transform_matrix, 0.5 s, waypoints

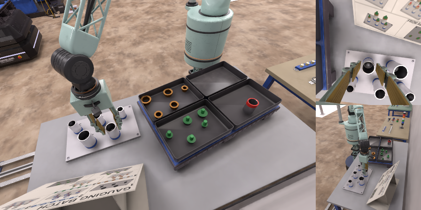R -779 -495 94, 0 0 -100, -100 0 0, 63. Base. Camera -647 -920 666, 16 62 -77, 94 -32 -7
matrix: 0.004 -1.000 -0.002 -0.779 -1.000 -0.004 -0.001 -0.495 0.001 0.002 -1.000 0.094; gripper: 0.063
base: 0.000 0.000 0.000

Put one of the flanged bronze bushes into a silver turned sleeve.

matrix: 0.004 -1.000 -0.001 -0.777 -1.000 -0.004 -0.001 -0.495 0.001 0.001 -1.000 0.129
